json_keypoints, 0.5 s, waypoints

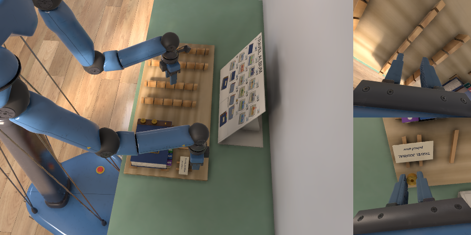R 598 -105 62, 0 0 -100, -2 100 0, 22. L 483 296 107, 0 0 -100, 46 -89 0, 37. Base. Camera 545 -805 1399, -2 57 -82, 100 4 0
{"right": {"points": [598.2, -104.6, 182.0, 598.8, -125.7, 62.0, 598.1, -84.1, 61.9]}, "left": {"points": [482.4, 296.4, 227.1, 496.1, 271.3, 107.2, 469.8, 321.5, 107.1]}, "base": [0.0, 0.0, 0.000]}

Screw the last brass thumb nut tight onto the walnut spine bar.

{"right": {"points": [572.8, -70.3, 220.3, 578.9, -78.7, 100.3, 567.3, -62.4, 100.2]}, "left": {"points": [482.2, 296.4, 227.2, 496.0, 271.3, 107.2, 469.7, 321.5, 107.1]}, "base": [0.1, 0.0, 0.000]}
